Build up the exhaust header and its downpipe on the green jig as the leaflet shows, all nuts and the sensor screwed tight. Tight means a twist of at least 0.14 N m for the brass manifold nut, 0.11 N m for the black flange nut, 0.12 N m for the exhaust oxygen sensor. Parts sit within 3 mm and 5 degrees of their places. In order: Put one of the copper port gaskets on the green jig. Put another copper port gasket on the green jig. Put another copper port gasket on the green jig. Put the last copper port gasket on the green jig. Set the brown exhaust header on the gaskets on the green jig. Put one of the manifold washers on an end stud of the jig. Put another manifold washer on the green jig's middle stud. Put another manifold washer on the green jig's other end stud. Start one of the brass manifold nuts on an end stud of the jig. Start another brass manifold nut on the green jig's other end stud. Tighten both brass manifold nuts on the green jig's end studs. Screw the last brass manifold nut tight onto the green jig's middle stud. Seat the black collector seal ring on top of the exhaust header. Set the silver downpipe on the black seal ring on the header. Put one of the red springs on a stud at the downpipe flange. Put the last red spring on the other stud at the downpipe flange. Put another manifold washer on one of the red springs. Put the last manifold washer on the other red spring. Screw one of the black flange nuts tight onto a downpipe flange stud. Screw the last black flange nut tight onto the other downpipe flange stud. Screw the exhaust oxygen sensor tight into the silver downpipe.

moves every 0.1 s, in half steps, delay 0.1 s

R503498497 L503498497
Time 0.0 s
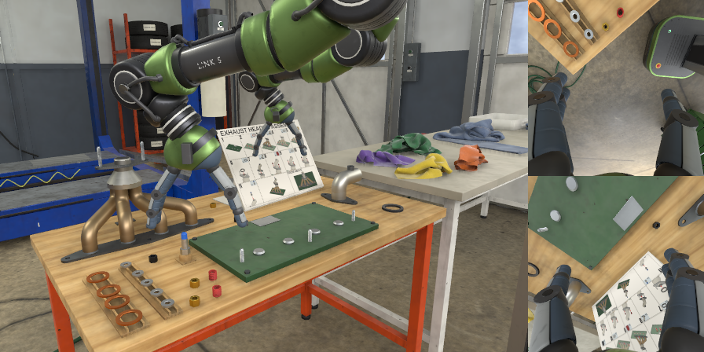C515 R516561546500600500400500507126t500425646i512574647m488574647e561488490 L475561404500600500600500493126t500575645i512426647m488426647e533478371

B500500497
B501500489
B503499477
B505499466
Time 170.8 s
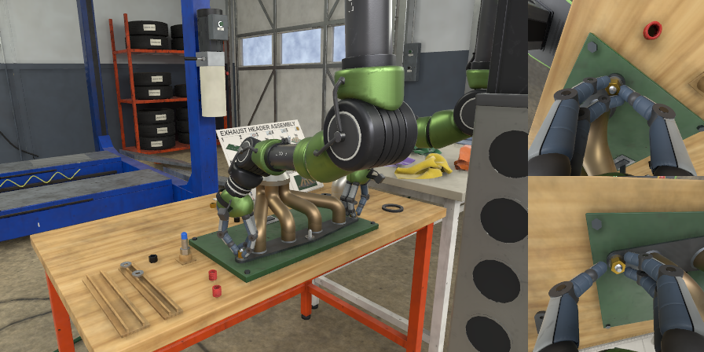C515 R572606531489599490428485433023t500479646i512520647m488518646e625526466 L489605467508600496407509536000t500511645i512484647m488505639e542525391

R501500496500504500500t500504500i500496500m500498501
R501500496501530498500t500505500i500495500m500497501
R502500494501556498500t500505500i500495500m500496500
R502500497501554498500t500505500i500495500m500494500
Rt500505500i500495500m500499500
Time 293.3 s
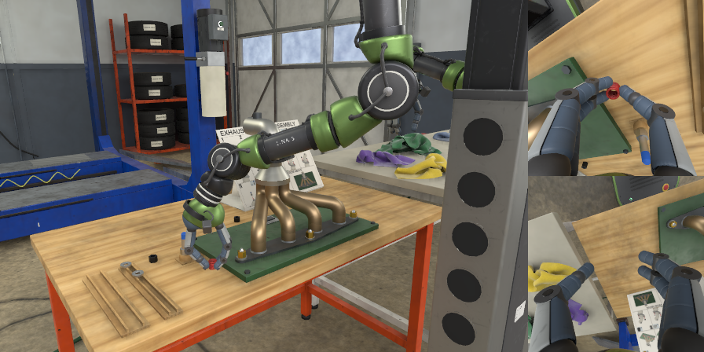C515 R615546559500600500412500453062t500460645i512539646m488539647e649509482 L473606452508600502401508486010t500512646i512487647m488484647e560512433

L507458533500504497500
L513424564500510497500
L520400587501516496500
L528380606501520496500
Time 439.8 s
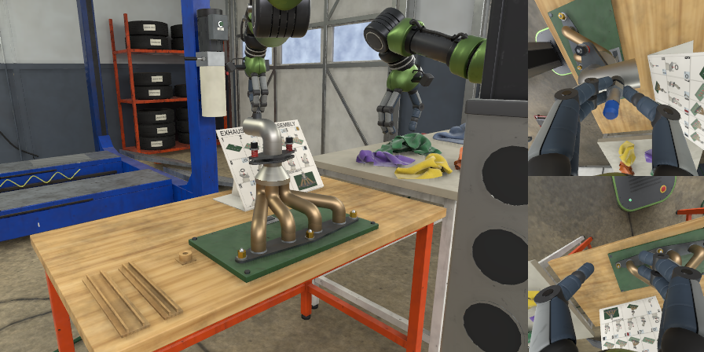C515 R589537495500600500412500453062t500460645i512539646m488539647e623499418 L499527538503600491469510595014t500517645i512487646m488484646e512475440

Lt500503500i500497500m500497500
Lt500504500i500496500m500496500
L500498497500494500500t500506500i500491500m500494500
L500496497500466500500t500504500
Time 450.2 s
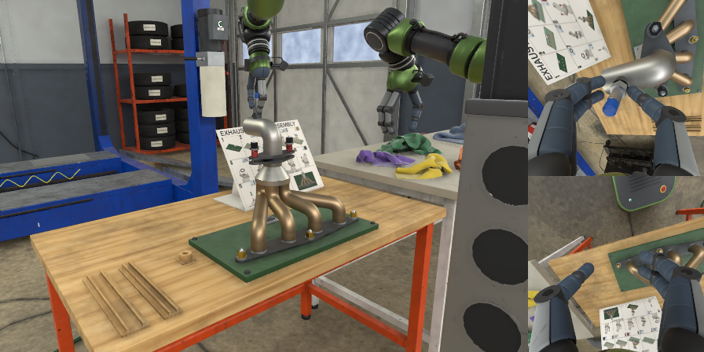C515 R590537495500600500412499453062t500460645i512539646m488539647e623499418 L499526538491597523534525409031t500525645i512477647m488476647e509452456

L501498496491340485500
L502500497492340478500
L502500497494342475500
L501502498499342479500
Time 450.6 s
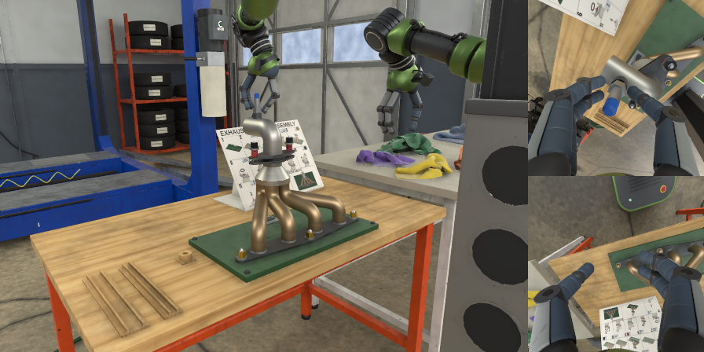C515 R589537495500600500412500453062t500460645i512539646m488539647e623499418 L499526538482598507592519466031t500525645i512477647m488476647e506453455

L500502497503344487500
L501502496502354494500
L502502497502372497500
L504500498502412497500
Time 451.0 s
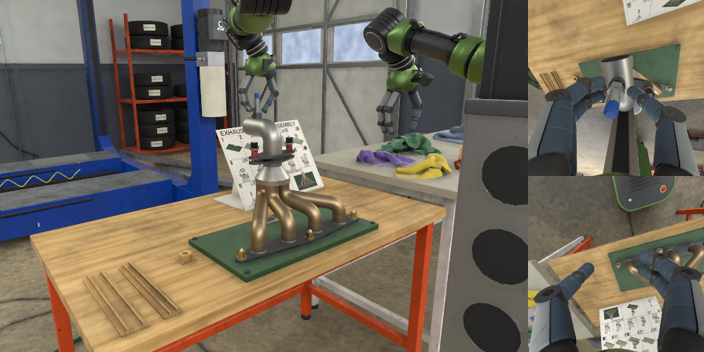C515 R589537495500600500412500453062t500460645i512539646m488539647e623499418 L499527538490599495588511546031t500525645i512477647m488476647e505465448

hold
hold
L500500497502494501500
hold
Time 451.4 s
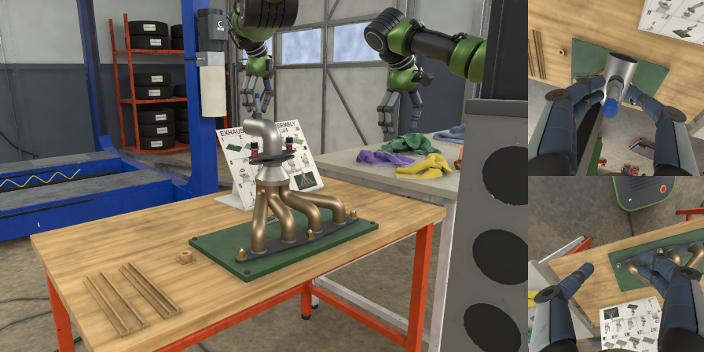C515 R589537495500600500412499453062t500460645i512539646m488539647e623499418 L500527538494600492565510575031t500525645i512477647m488476647e507471444

hold
Lt500496500i500504500m500505500
Lt500495500i500505500m500506500
Lt500495500i500505500
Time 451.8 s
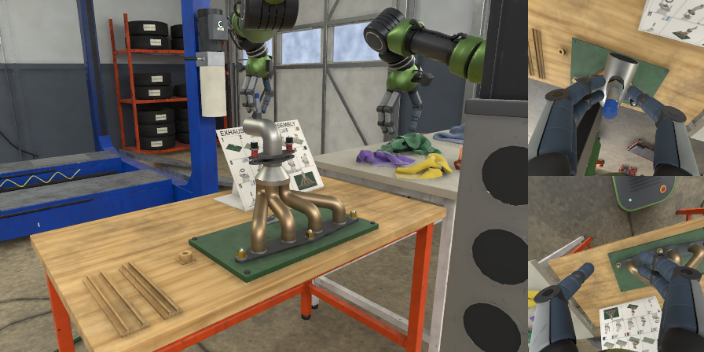C515 R589537495500600500412500453062t500460645i512539646m488539647e623499418 L500527538494600493564510576030t500524645i512478647m488477647e507471443

L498498496500498500500t500495500i500505500m500506500
Lt500495500i500505500m500506500
Lt500495500i500501500m500506500
Lt500499500i500501500m500501500
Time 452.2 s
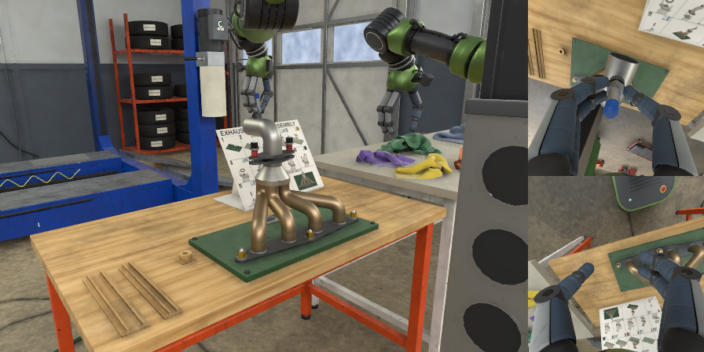C515 R589537495500600500412500453062t500460645i512539646m488539647e623499418 L500527538494600493564510576018t500518646i512483647m488484647e507471443

L501498496500506500500t500494498i500506498m500505498
L501498496500534500500t500489495i500511496m500509496
L501498496500568500500
L499498494500606500500t500488496m500509497
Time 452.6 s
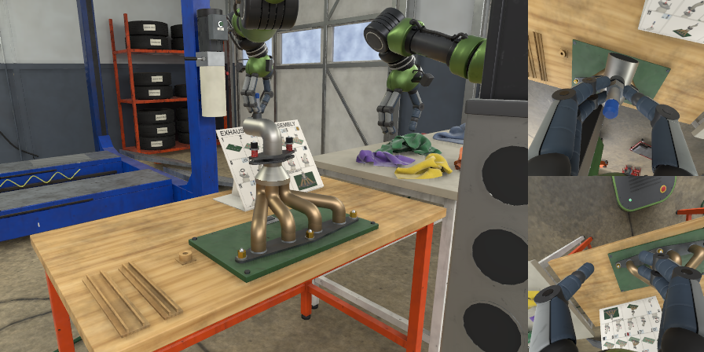C515 R589537495500600500412500453062t500460645i512539646m488539647e623499418 L500527538493599493566510574015t500517645i512484647m488486647e507471443

L499498494500632500500t500489496
L501496493499648507500t500488496i500510497m500509497
L501496493500656513500t500487495i500511496m500510496
L502494491504658518500t500485494i500512496m500512496
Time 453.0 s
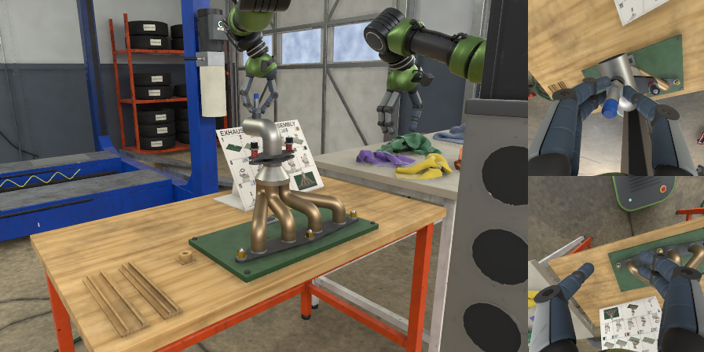C515 R589537495500600500412500453062t500460645i512539646m488539647e623499418 L499528538487599499598513512014t500516645i512484647m488486647e505462450

L501494493505658519500i500513495m500512495
L499494492506658515500
L498492493505660509500t500485494
L497494495503660505500
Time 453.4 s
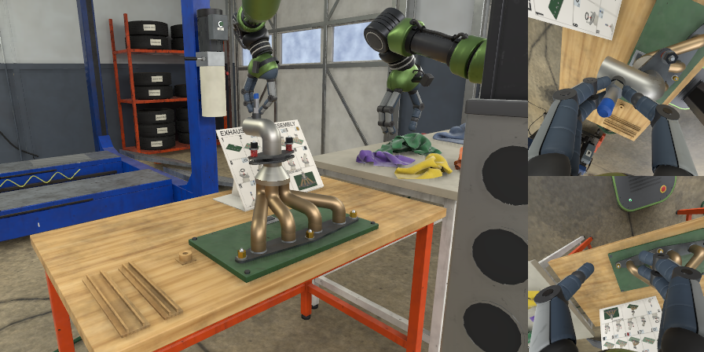C515 R590537495500600500412500453062t500460645i512539646m488539647e623499418 L499528537484598516573522435013t500515645i512485647m488486647e507454455

L497494495502660504500
L495492496502660501500
L495492496500660503500
L496494499498660503500
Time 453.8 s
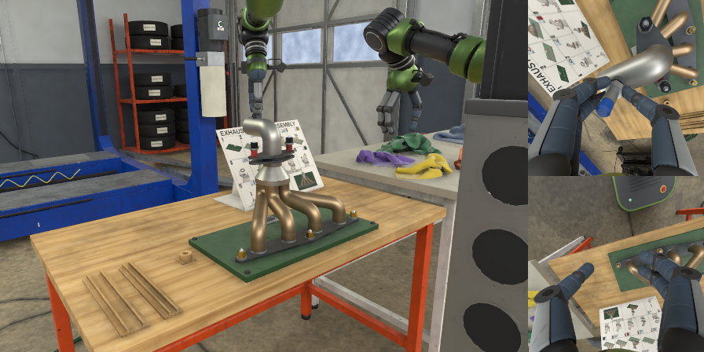C515 R589537495500600500412500453062t500460645i512539646m488539647e623499418 L499528537499597524510524403013t500515644i512485647m488486647e509452457

L496494499494660508500
L497496500489660514500
L497496500487660520500
L499498502491660521500
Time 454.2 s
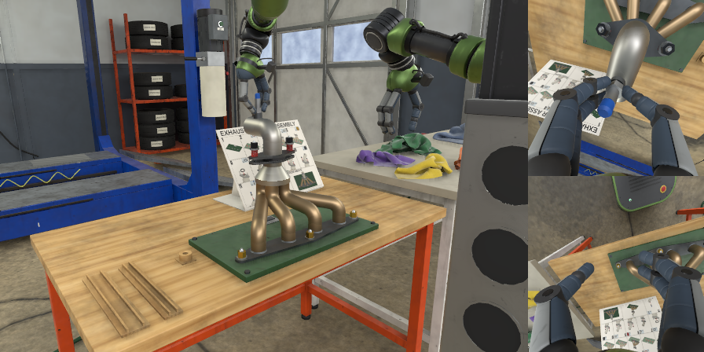C515 R589537495500600500412500453062t500460645i512539646m488539647e623499418 L499528537515598515434521428013t500515644i512485647m488486647e511452457

L497498500496660518500
L498498499501660511500
L497498498502660507500
L498498499505660504500
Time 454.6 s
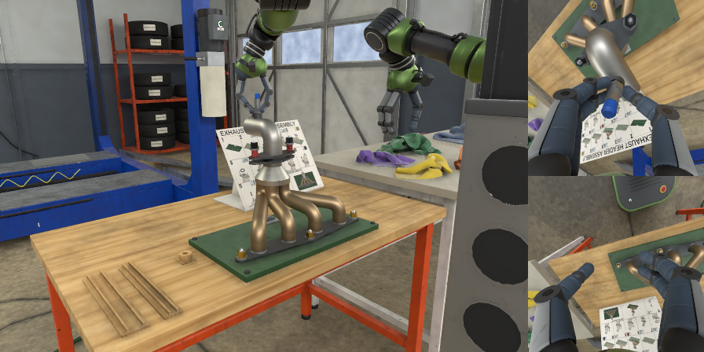C515 R590537495500600500412499453062t500460645i512539646m488539647e623499418 L499528538512599497402512513013t500516645i512485646m488487646e515461452

L498498499505658504500
L500498500506646502500
L500498500504628501500
L500498500504588501500
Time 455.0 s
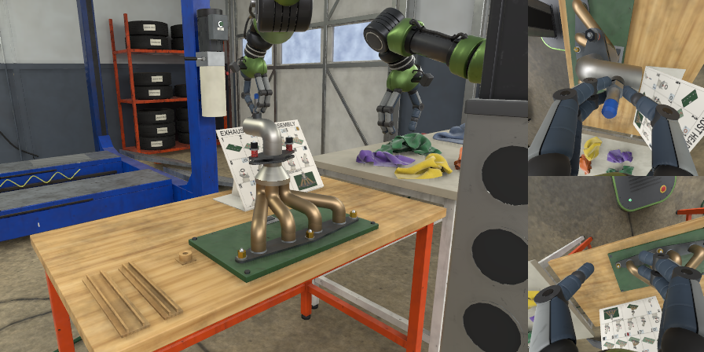C515 R589537495500600500412499453062t500460645i512539646m488539647e623499418 L499528538506599490442512581013t500516645i512485646m488487646e514472443

L498498499506550499500
hold
hold
hold
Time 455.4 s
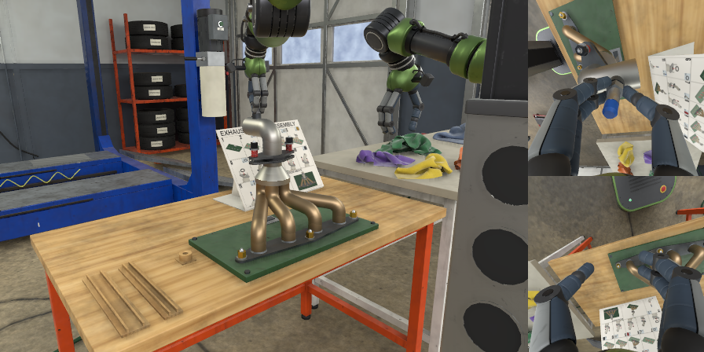C515 R589537495500600500412499453062t500460645i512539646m488539647e623499418 L499528538503599490468510594013t500516645i512485646m488487646e512475441

hold
L500496497500502500500t500489496i500509497m500509497
Lt500496499i500503499m500503499
Lt500501500i500499500m500499500
Lt500502500i500498500m500498500
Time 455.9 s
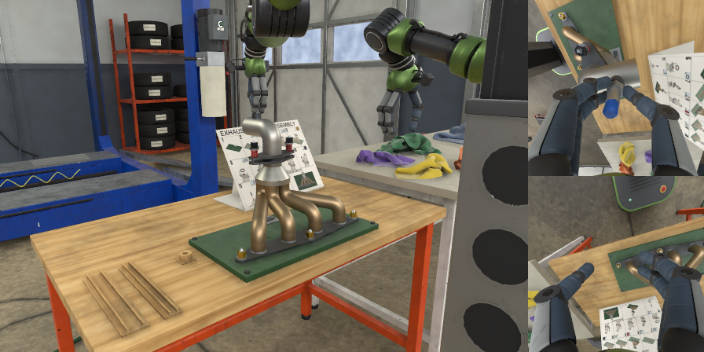C515 R589537495500600500412500453062t500460645i512539646m488539647e623499418 L499528538503599490469510595014t500516645i512485646m488486647e512475440

Lt500503500i500497500m500497500
L501496496500494500500t500504500i500496500m500496500
L501496496500468500500t500507500i500493500m500491500
L499494494500434500500t500505500
L498494496500398500500i500497500m500495500
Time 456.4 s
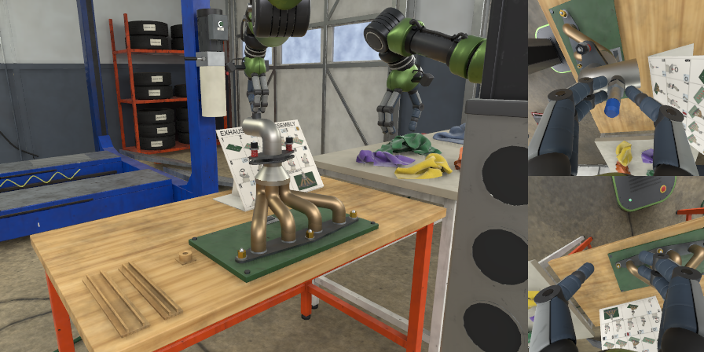C515 R589537495500600500412500453062t500460645i512539646m488539647e623499418 L499527538504599490463510592027t500523645i512479647m488479647e512475441

L498496496500372500500i500499500
L498496496500358503500
L498498496500352503500
L498496496500350503500
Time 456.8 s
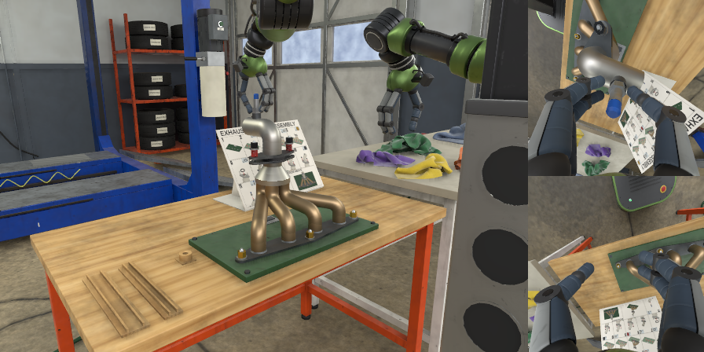C515 R589537495500600500412500453062t500460645i512539646m488539647e623499418 L499527537509599493420511558031t500525645i512477647m488476647e514471444

L497496495500348500500
L497496495502348491500
L498494493504348485500
L497494490509348482500
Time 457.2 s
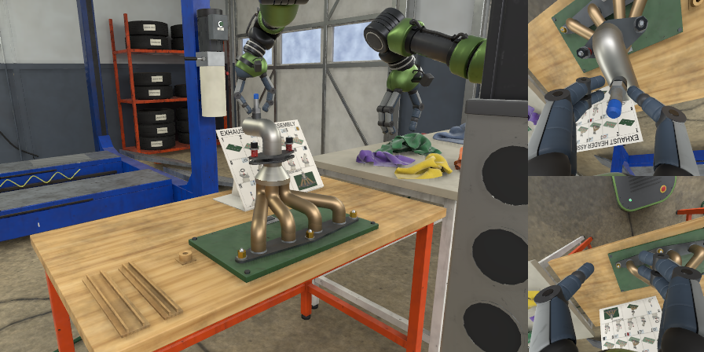C515 R589537495500600500412500453062t500460645i512539646m488539647e623499418 L499527537512599502402512483032t500525645i512477647m488476647e515459453

L499494492512348484500
L500494490510348490500
L502494491507348495500
L503496492501348498500
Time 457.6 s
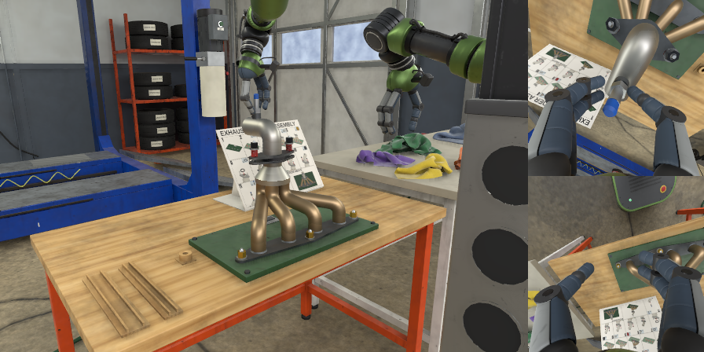C515 R589537495500600500412500453062t500460645i512539646m488539647e623499418 L499527538510597521455523414032t500525645i512477647m488476647e511453456

L503498492498348499500
L502498494498348499500
L501498496498348499500
L501498496497348495500
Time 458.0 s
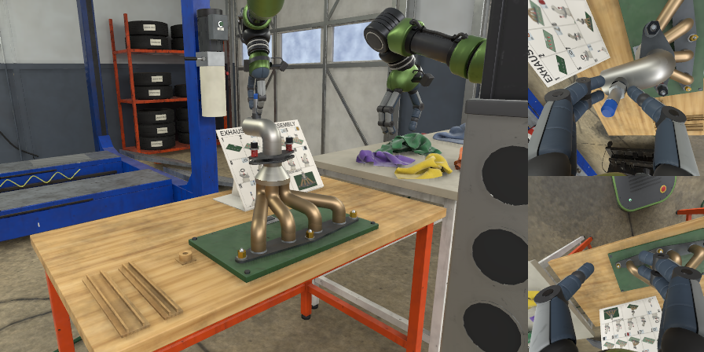C515 R590537495500600500412499453062t500460645i512539646m488539647e623499418 L499527538492597523531524408032t500525645i512477647m488476647e509452457

L501500496493350492500
L501502496493360487500
L504504495491378483500
L502502497494414485500
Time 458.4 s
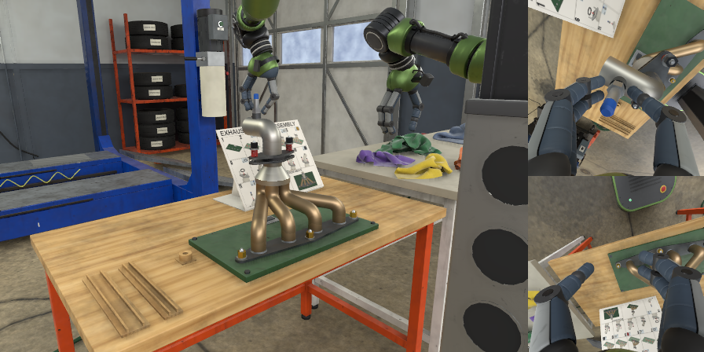C515 R589537495500600500412500453062t500460645i512539646m488539647e623499418 L499527538482598509588520457032t500525645i512477647m488476647e507453456

hold
hold
hold
hold
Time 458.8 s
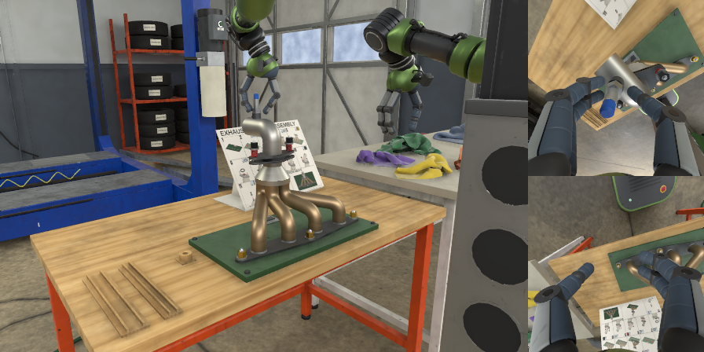C515 R589537495500600500412500453062t500460645i512539646m488539647e623499418 L500527538486599502598514483032t500525645i512477647m488476647e505454455

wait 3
L499498494
hold
hold
L499498494
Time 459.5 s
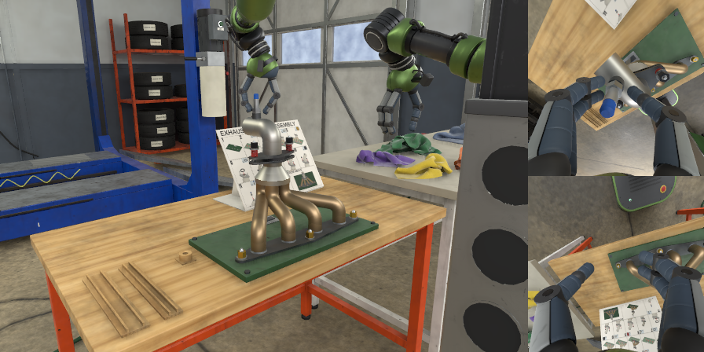C515 R589537495500600500412500453062t500460645i512539646m488539647e623499418 L500527537486599502598514483032t500525645i512477647m488476647e505454455

hold
L499498494
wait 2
L498496496t500495500i500505500m500506500
L497496498502502501500
